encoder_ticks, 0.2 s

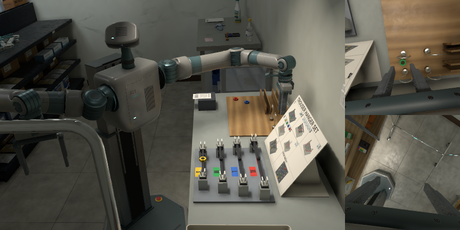R joints 61 124 -42 128 -64 97 -135, 221 -565 284, 0 0 -100, -54 -84 0, 128. L joints 85 71 -78 87 89 -97 -125, 571 568 128, -1 -1 -100, -63 78 0, 44. Torso joints 692. Base. Camera 1255 -946 974, -62 63 -47, 74 67 -8
2743,3459,1565,3503,1324,3157,510,128,3014,2853,1159,3043,3057,941,631,44,692,0,0,2048

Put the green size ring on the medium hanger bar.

2744,3460,1564,3504,1324,3157,509,128,3000,2846,1155,3025,3043,962,615,44,692,0,0,2048
